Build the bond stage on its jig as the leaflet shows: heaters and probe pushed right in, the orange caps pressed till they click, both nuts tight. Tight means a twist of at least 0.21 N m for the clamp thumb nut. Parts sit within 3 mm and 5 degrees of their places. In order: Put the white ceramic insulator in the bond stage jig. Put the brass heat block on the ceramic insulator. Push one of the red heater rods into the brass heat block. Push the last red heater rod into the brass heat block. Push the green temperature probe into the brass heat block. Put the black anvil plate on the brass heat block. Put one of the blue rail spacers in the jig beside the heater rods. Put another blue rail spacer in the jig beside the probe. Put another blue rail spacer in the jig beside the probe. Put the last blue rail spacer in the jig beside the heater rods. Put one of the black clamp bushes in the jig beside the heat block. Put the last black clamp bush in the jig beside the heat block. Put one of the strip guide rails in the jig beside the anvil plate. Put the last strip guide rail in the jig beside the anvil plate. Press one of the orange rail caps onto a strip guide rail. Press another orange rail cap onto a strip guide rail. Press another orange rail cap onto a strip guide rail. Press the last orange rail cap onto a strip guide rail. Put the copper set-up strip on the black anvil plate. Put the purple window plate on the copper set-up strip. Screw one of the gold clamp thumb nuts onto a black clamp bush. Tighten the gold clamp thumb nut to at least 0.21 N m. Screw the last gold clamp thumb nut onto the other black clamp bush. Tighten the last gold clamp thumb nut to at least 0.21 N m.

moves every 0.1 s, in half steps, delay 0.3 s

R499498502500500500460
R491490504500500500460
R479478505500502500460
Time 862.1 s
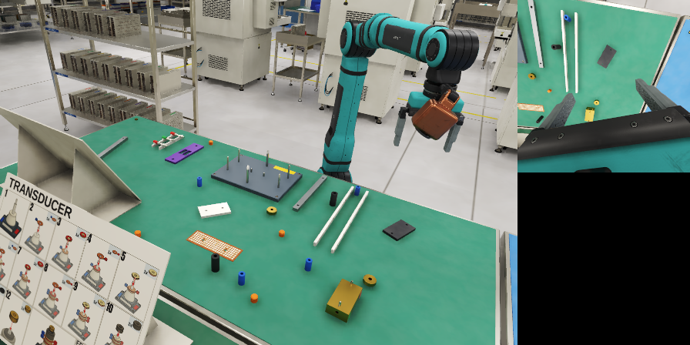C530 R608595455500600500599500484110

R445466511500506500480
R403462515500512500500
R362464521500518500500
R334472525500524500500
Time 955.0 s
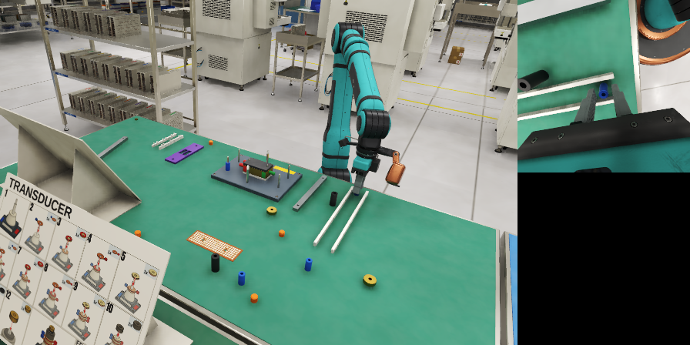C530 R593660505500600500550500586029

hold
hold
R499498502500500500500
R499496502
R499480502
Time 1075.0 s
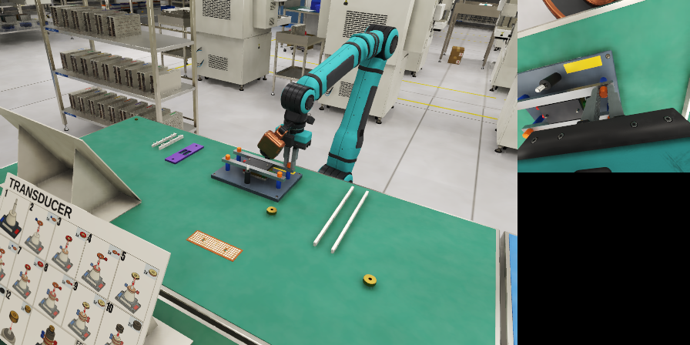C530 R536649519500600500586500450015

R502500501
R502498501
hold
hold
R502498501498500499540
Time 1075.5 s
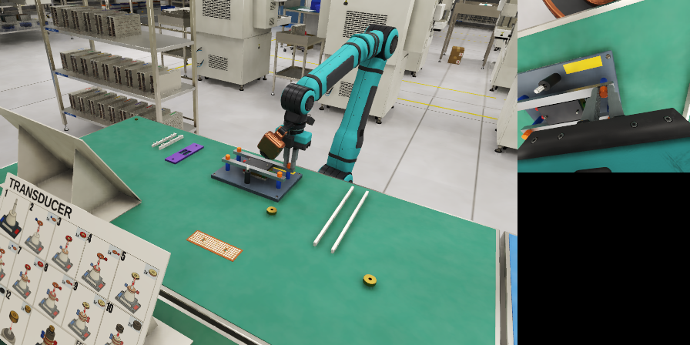C530 R536649520500600500586501450015

R502498501498500499540
R502498501498500499540
R499498502500500500500
hold
hold
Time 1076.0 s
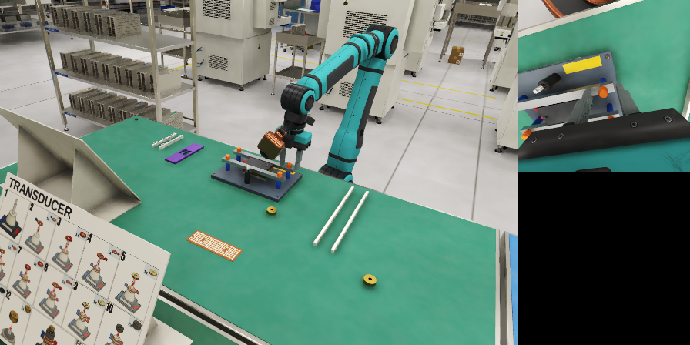C530 R536649519500600500586500450055

hold
hold
R502496501
R502482501
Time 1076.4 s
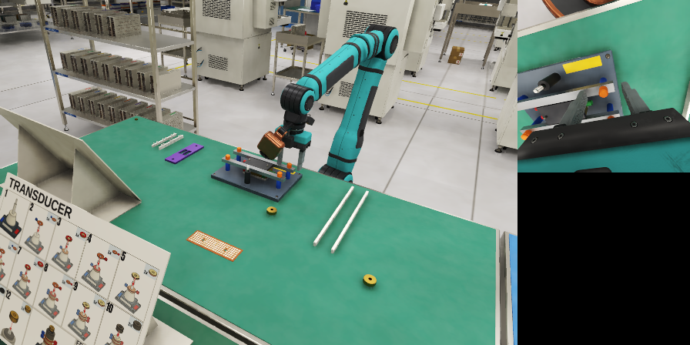C530 R536649519500600500586500450063

R500466500
R490452484500506500500
R474446463500514500500
R451450424500530500500
R429460391500548500500
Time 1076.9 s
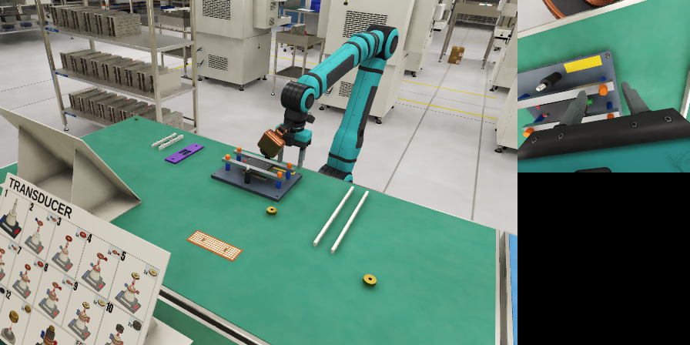C530 R536646519500600500586500449063

R413472365500564500500
R404482352498578499500
R400490346498586499500
R400494346497594501500
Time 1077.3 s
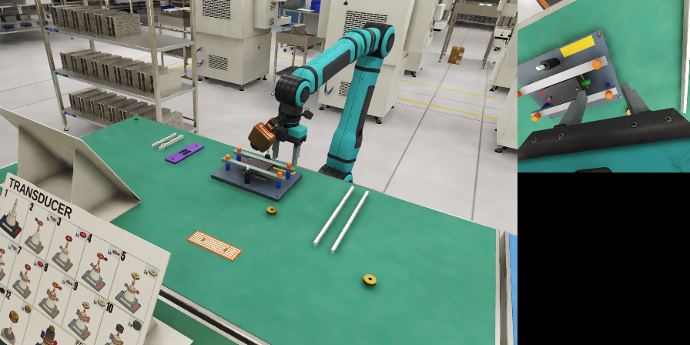C530 R527639505500600500574500433063

R400496346499598502500
R401498344499600502500
R401502344499600502500
R401506344497596501500
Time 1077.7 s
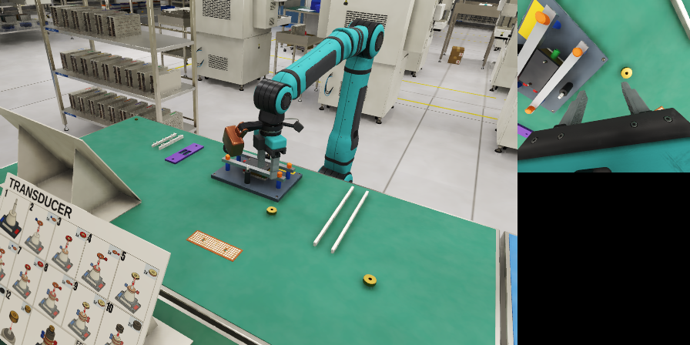C530 R512638482500600500536500407063

R400516346497592501500
R403526349497584501500
R411544360500572500500
R425560378500558500500
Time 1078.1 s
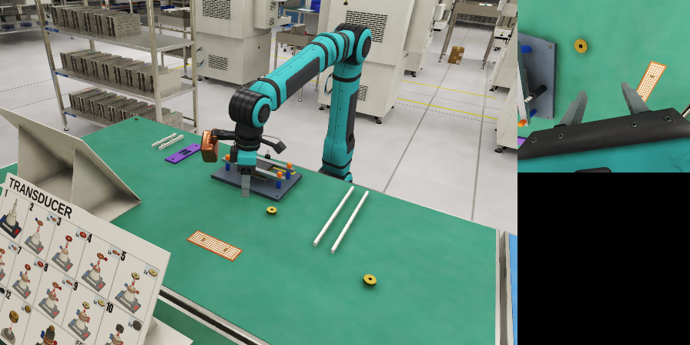C530 R497639458500600500486500401063

R445564412500538500500
R467558446
R484540474497508501500
R496524491
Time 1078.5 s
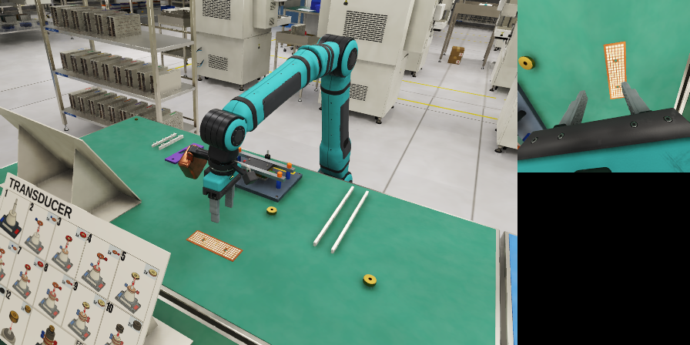C530 R484647439500600501453501412063

R499512497
hold
hold
hold
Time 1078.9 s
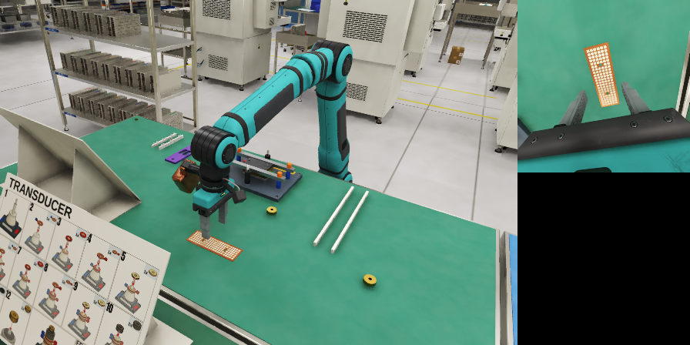C530 R482652435500600500450500413063

hold
R502514501
R502532501
R502550501
R502558501
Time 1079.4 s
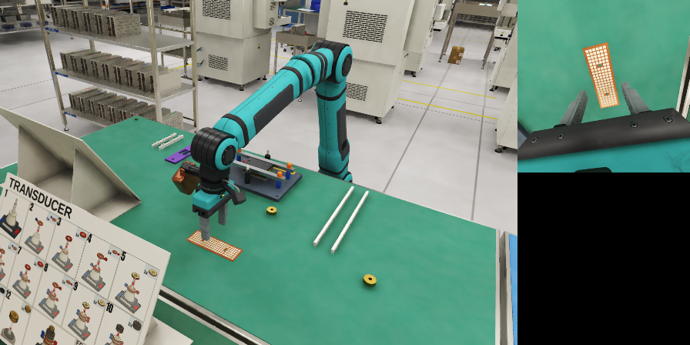C530 R482653435500600500450500413063

R504554502
R504542502
R502526501
R502512501
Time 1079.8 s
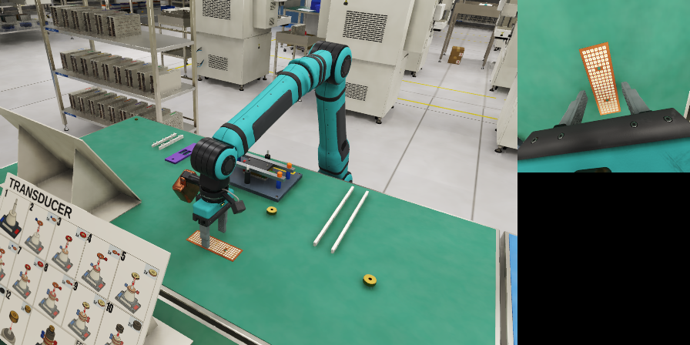C530 R482661435500600500450500413063

hold
hold
hold
R502496501500500500460
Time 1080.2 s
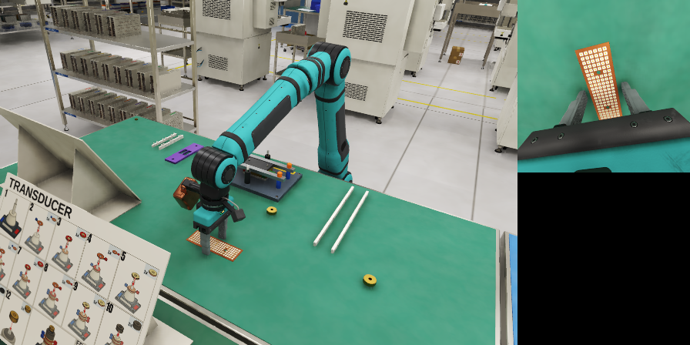C530 R482665435500600500450500413063

R502496501500500500460
R502496501500500500460
R502498501500500500490
R504488502499500502490
R503472504499500502490
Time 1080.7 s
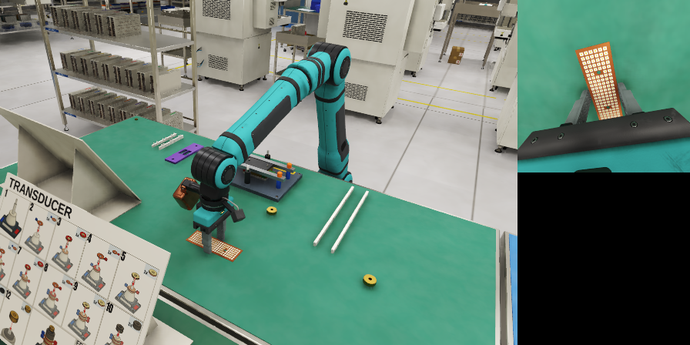C530 R482665435500600500450500413049

R505442512
R508406524500500500500
R517384551
R528378583
R538392617
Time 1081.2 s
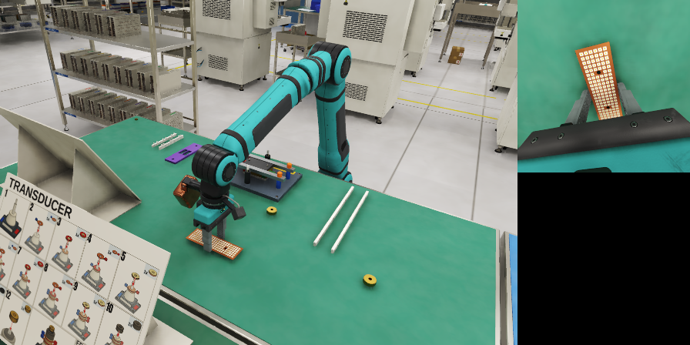C530 R482660436500600500450500413049

R548414642
R551440659
R554460665
R556476671
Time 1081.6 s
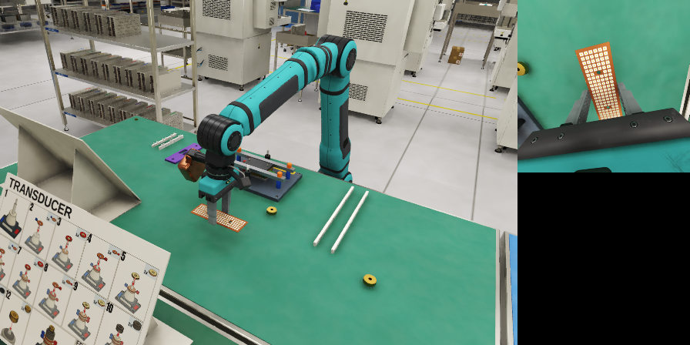C530 R486643448500600499450499413049

R557488673
R557496673
R557500673
R557506673
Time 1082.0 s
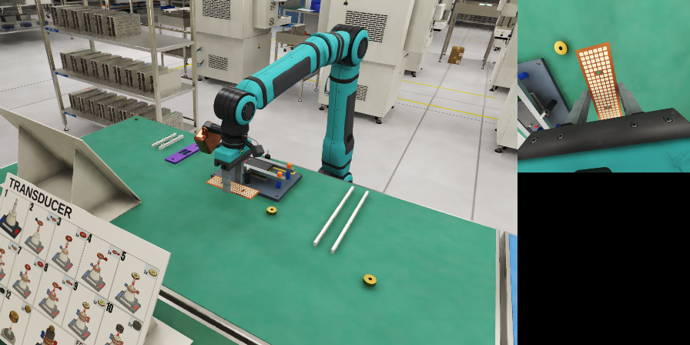C530 R493637472500600499450499413049

R557512673
R554520665
R550532652
R540538622
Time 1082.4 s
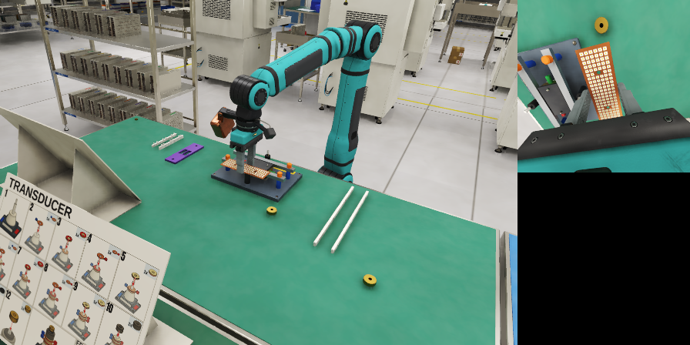C530 R502638498500600499450499413049

R527542585
R515536550
R507526526
hold
